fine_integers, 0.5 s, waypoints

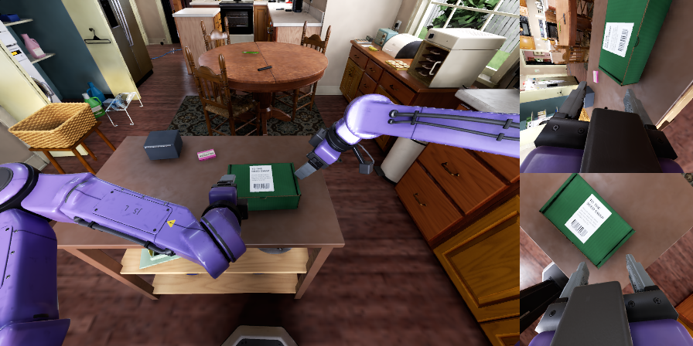R 532 -118 974, 27 36 -89, 85 -52 5, 70. L 427 85 970, 84 7 -53, -53 -4 -85, 70. Base. Head 2 46. Camera 131 2 1350, 70 2 -72, 3 -100 0
53181,-11801,97425,-25068,-14314,-6373,7003,42743,8514,96960,-16598,15359,-8490,7012,0,0,0,305,7993

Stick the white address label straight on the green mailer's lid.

done
